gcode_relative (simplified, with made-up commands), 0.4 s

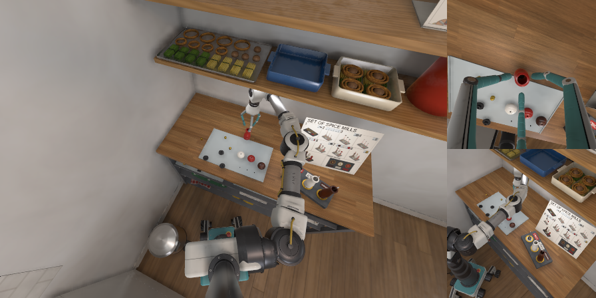R 721 -250 115, -5 2 -100, -63 -78 2, 52, tips 0 -32 199, 28 16 199, -28 16 199. Base. Camera 70 -14 1013, 48 -4 -88, -10 -100 0

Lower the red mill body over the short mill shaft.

G91 G1 X-4.7 Y-1.3 Z-25.6 A0.5 B0.5 C0.0 S52.2
M100 (middle) -0.6 0.3 1.0
